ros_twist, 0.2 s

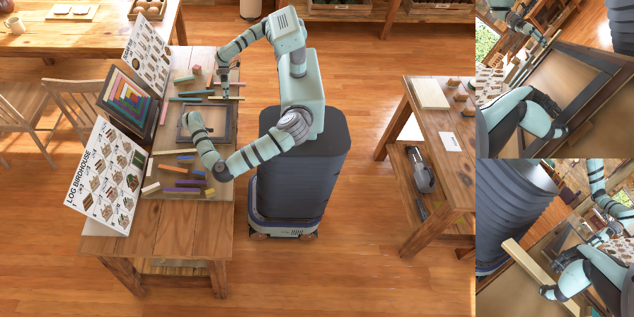R 359 -269 843, 0 0 -100, -1 100 0, 33, tips 13 17 104, 18 62 105, 4 63 105. L 466 24 840, 0 14 -99, 0 99 14, 21, tips 12 -21 104, 17 -54 106, 3 -55 106. Base. Camera 256 1052 2048, 2 -60 -80, -100 -3 -1

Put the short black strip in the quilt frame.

right_twist: {linear: {x: 0.000, y: 0.000, z: 0.000}, angular: {x: 0.00, y: 0.00, z: 0.00}}
right_gripper: {position: 0.034}
right_thumb: {thumb_x: 0.000, thumb_y: 0.000, thumb_z: 0.000}
right_index: {index_x: 0.000, index_y: 0.000, index_z: 0.000}
right_middle: {middle_x: 0.000, middle_y: 0.000, middle_z: 0.000}
left_twist: {linear: {x: 0.029, y: 0.018, z: 0.086}, angular: {x: -0.03, y: 0.00, z: 0.02}}
left_gripper: {position: 0.036}
left_thumb: {thumb_x: 0.000, thumb_y: 0.007, thumb_z: 0.000}
left_index: {index_x: 0.000, index_y: -0.023, index_z: -0.001}
left_middle: {middle_x: 0.002, middle_y: -0.018, middle_z: -0.001}
cmd_vel: {linear: {x: 0.000, y: 0.000}, angular: {z: 0.00}}
